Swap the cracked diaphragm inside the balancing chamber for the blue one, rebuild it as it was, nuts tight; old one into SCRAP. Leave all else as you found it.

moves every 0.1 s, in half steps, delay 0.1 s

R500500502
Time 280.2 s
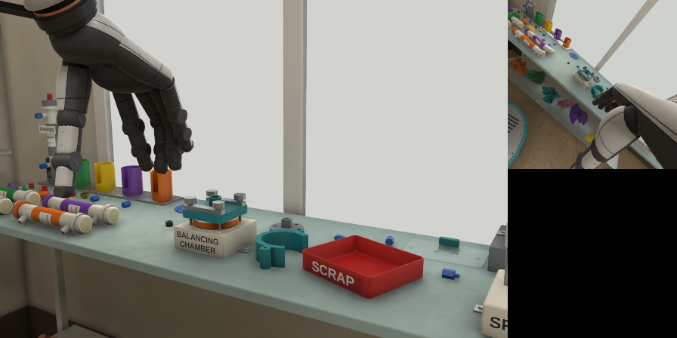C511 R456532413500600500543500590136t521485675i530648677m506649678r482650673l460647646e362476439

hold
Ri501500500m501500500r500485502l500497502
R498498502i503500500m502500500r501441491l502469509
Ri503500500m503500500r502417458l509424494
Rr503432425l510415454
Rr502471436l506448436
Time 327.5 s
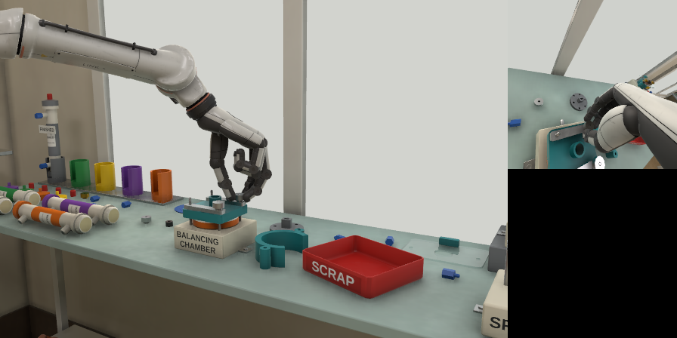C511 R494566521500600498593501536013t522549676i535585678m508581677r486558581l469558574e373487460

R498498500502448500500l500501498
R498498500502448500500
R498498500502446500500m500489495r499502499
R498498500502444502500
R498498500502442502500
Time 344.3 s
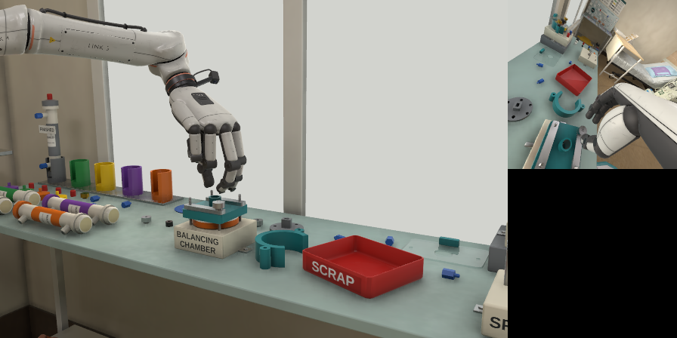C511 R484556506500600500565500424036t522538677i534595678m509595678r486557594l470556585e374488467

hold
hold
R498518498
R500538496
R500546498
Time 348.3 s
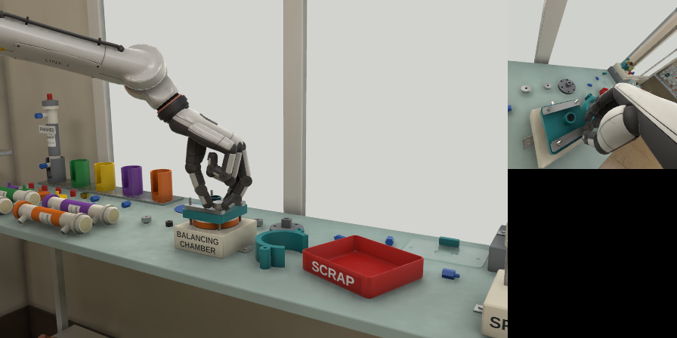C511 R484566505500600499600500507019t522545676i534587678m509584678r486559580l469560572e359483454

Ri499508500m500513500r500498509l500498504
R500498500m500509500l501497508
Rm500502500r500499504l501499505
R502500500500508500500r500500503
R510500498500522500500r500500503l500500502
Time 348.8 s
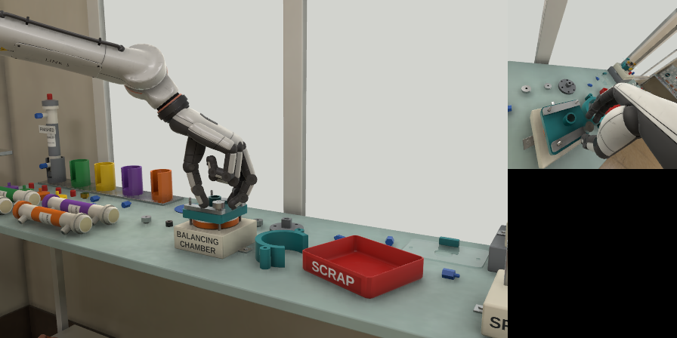C511 R484566506500600499600500507037t521538676i533595678m509596678r486557589l469556580e360483454

R520500491500526500500m500499500r500500503l500500502
R527498471r500500503l500500502
R535498465500504498500l501500502
R550496483t499504499r500500502l501500502
R548498515t500506499
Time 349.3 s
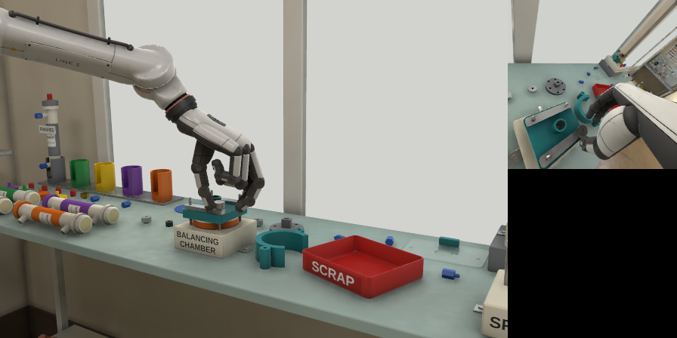C511 R491566500500600500600500493041t520533677i533595678m509595678r486557593l470556583e366484456

R529498543t503507499l500499501
R499498552t505505500
R465500543t507500501
R450500517t505496502
R448500483t502491502
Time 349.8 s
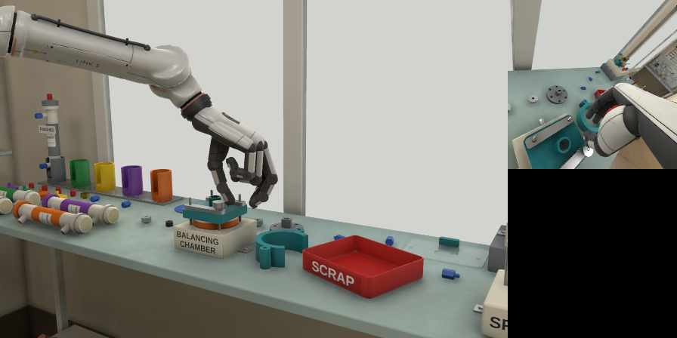C511 R492566510500600500600500493027t524547675i533595678m509595678r486557594l469555584e367485458

R467500459t498490502
R497500448t493491501
R527500455t491497500
R549498481t492503499
R548496513t496507499
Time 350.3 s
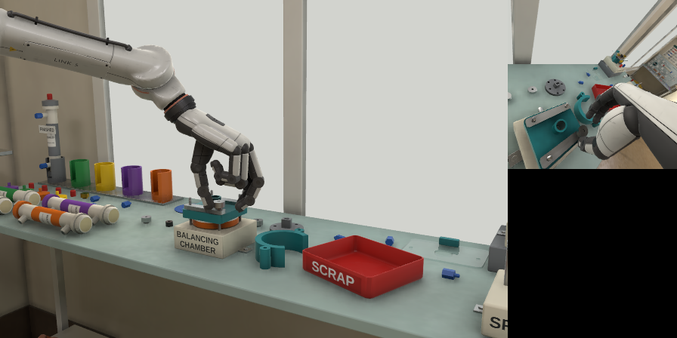C511 R489566501500600500600500493044t522530678i533595678m509595678r486557594l469555584e363484455

R529498543t501508499
R501498552t505508499
R465500545t509503500
R447500519t509495502
R446500484t506489503
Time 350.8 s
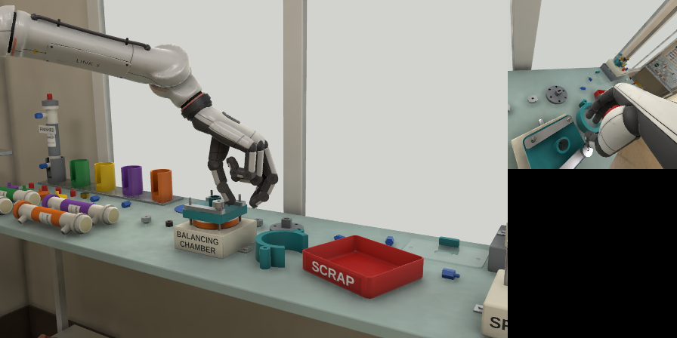C511 R493566510501600500600499494022t521551673i533595678m509595678r486557594l470555584e367485458

R465502457t500484504
R498502446t494486503
R527500455t491493501
R548498483t492501499
R548498515t495506499
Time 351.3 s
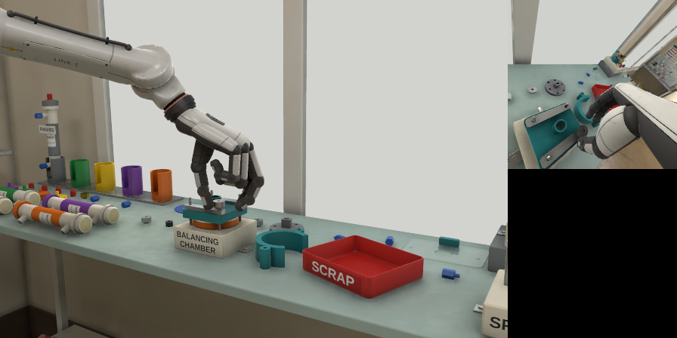C511 R491566501500600500600500493046t522528678i533595678m509595678r486557594l469555584e365484456

R529498543t500509499
R499498552t506510499
R467500545t512506500
R449500523t516497502
R444502488t510489503
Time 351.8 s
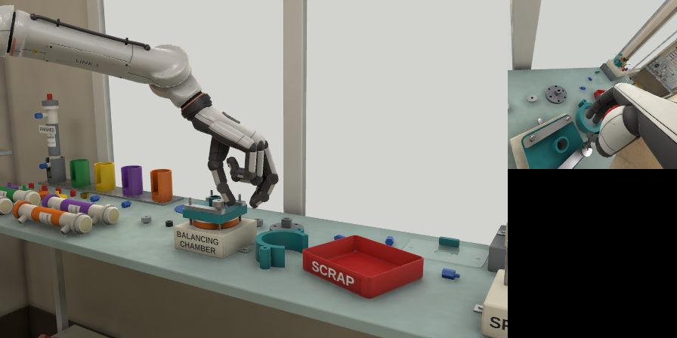C511 R494565508500600500600500494025t516549674i533595678m509595678r486557594l469555584e369485459

R463502461t504481504
R496502446t497483503
R527500455t492491501
R549498481t491500500
R548498513t493507499
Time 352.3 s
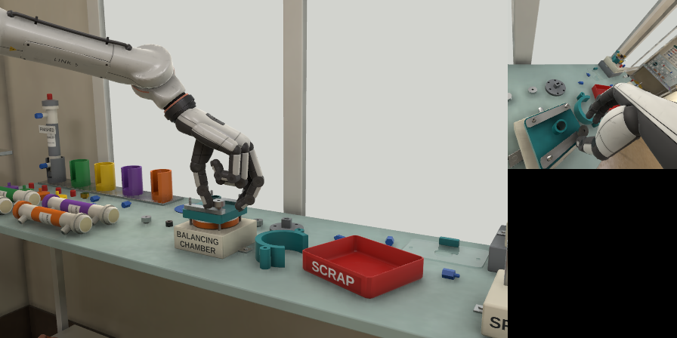C511 R489566502500600500600500493047t527526678i533595678m509595678r486557594l470555584e363484455

R531498541t499513499
R501498552t506514499
R467500547t512510500
R449498525t518501502
R446502488t512490503
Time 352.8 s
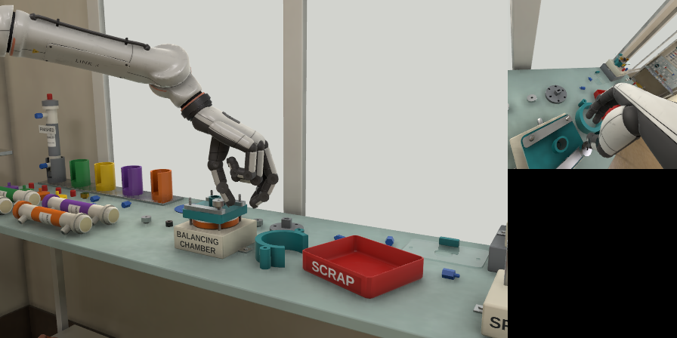C511 R494565508500600500600500494024t515550673i533595678m509595678r486557594l469555584e369485459

R461502469t503488503
R481500477t498491502
R494500492t495495501
Rt495497500
Rt495501499
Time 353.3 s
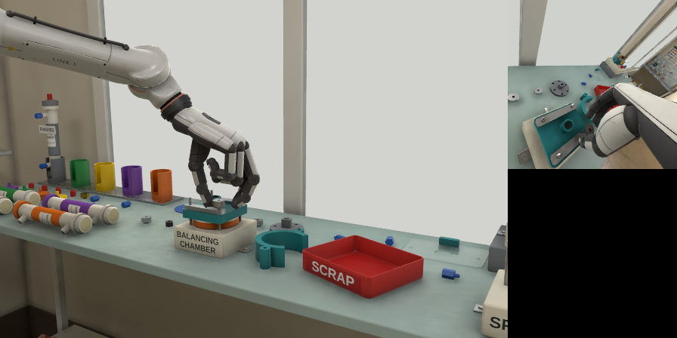C511 R486566506501600500600499493039t526535678i533595678m509595678r486557594l470555584e362484455

R504498490t497503499
R517498468
R533498465
R548498485t499505499
R546498517t501505499
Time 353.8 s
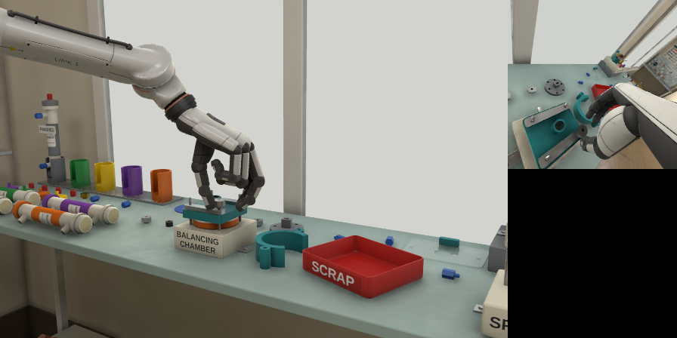C511 R491565500500600500600500493038t520535677i533595678m509595678r486557594l469555584e366484456

R527500543
R497500550t503501500
R465500543t503497501
R450500515t502494502
R446500482t500492502
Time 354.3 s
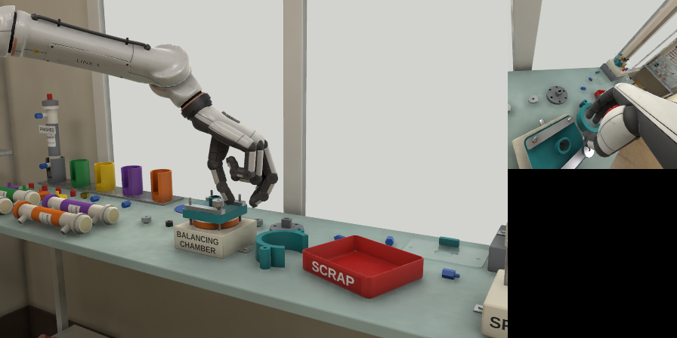C511 R492565510500600500600500493031t523543676i533595678m509595678r486557594l470555584e367485458

R469498459t498494501
R501498448t495496500
R529500459t496501500
R546500485
R546498515t500506499
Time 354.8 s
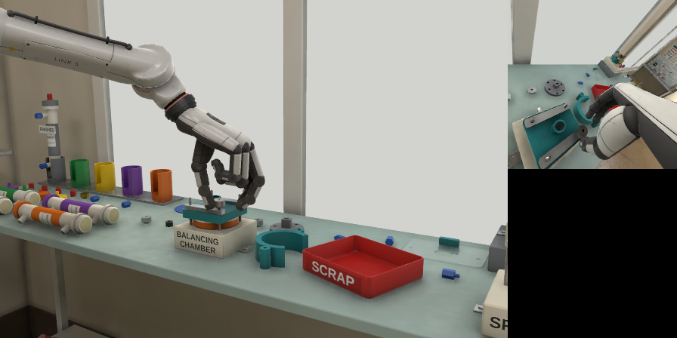C511 R491565501500600500600500493041t519533677i533595678m509595678r486557594l470555584e365484456

R525500543t502505499
R497500552t505503499
R465502543t506498501
R448500517t504493502
R448500483t500491502
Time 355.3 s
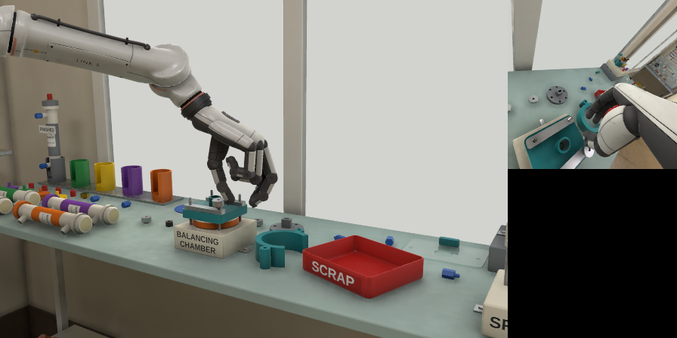C511 R494565509500600500600500494029t523545675i533595678m509595678r486557594l470555584e369485459

R459498469t498494501
R471496477t496497500
R480496491t497500500
Rt499501499
R496498500t500502499
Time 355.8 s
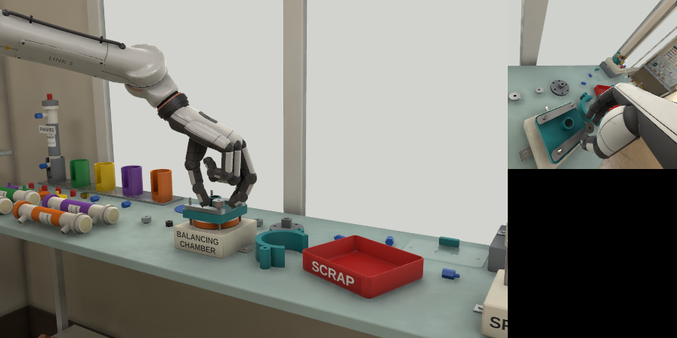C511 R484565506501600500600499493038t522535677i533595678m509595678r486557594l470555584e360483455

Rt500502500
hold
Rt500503500i500496500m500495500
Rt500505500
Ri500496500m500495500
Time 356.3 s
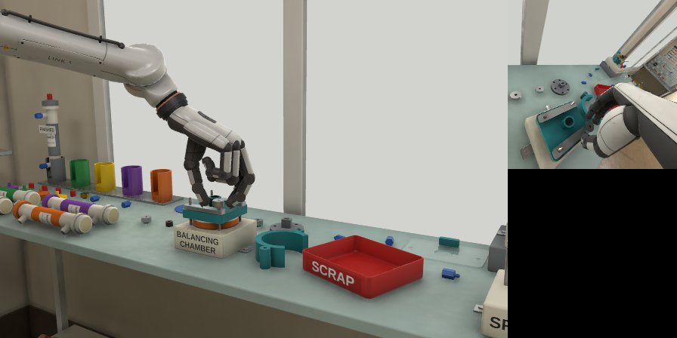C511 R484565506500600500600500493030t522540677i533592678m509591678r486557594l470555584e360483455

Rt500504500i500496500m500495500
Rt499504500i500496500m500495500
Rt499504500i500496500m500495500
Rt500504500i500496500m500495500
Rt500499500i500496500m501500500
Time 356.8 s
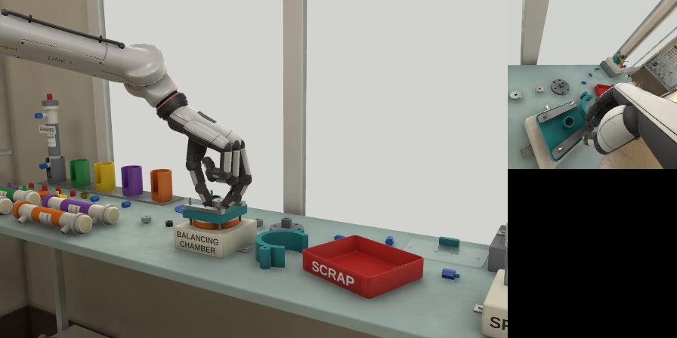C511 R484565506500600500600500493019t521545677i534587678m509585678r486557594l470555584e360483455

Rt500499500i500495500m500501500
Rt500505499i500500499m500498499r500501499
Rt501509498i499499499m500495499r500501496l501501497
Rt501506499m500497499r500500496l501501496
R498494500m500497499r500500496
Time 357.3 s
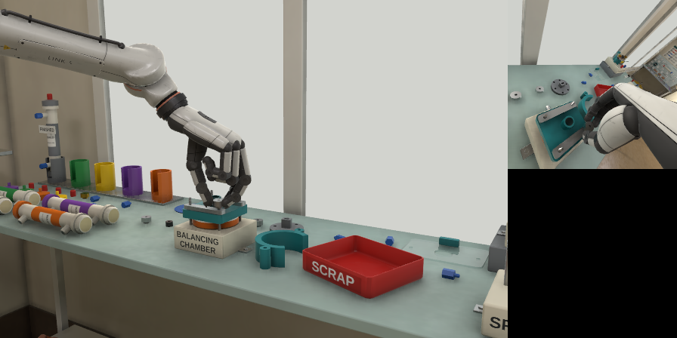C511 R484565506500600500600500493017t521547677i533586678m509584678r486557591l470556582e360483455

R498484500t500506498i500497499r500500496l501501496
R500474500m500496498r500500496
R500472500r500501496l500501497
R502472486500496500500t500507498i499497499r499501496l500501497
R507470456500486500500t500508498r499501496l500501497
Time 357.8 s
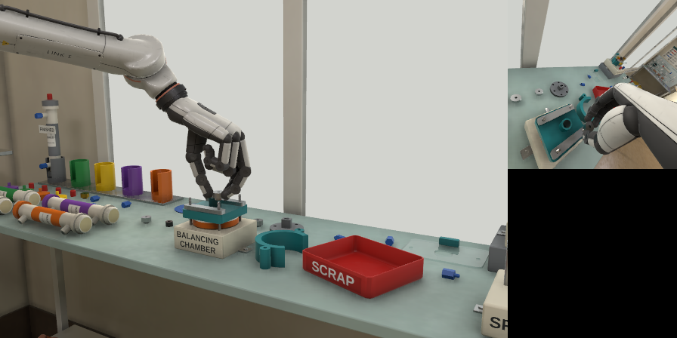C511 R484559505501600500600499495016t521547676i534585677m509583678r486558585l470558576e359483454

R514480430500480502500t501509498i499496499m499495498r500501496l500501497
R518502422500478500500r500501497l500501497
R516532428500478500500r500502498l500501498
R509560450500476500500t500509498
R505578472500476500500r499502499
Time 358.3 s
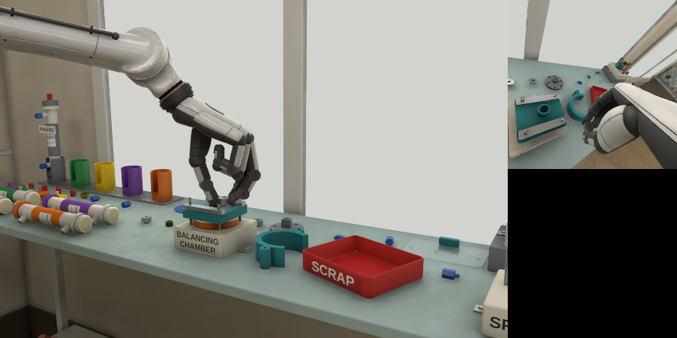C511 R488562488500600500599500513016t521547676i533585678m509583678r486559580l469559573e357483451

R502586488500478498500
R500590496500480498500
R498590500500480498500
R498574500500484500500
R498544500
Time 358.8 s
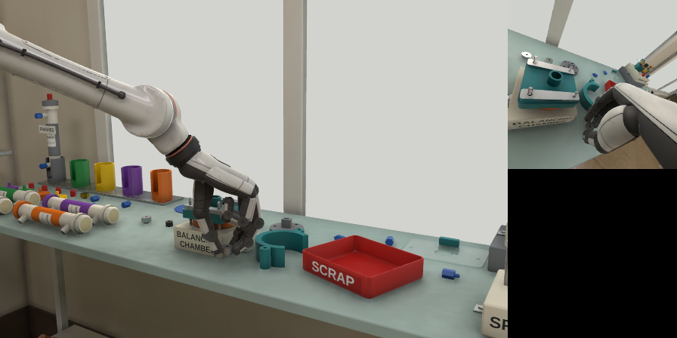C511 R488587486499600499594501534016t521547676i533585678m508583678r485561580l469559572e365484452

R498518500
R498506500
R498502500
hold
hold
hold
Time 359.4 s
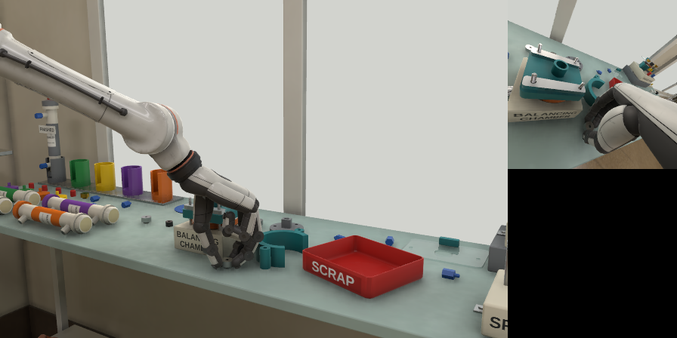C511 R488590486500600500594500535016t521547676i533585678m508583678r485561580l469559572e366484452

Rt500507498i500497499m500496498
Rt500503499i500499499m500499499
Rt500499500i500501500m500501500
Rt500499500m500501500
Rt500498500i500502500m500502500
Rt500498500i500503500m500502500
